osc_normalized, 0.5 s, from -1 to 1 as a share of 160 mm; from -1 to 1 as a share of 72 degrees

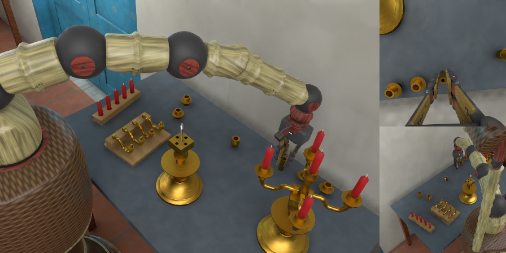R 764 -366 788, -1 1 -100, 0 100 1, 18. Base. Camera -22 -741 1700, 48 53 -70, 77 -64 4

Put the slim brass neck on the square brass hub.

[-0.099, 0.050, 0.248, 0.000, 0.000, 0.000, 0.99, 0.000, 0.000, 0.000]
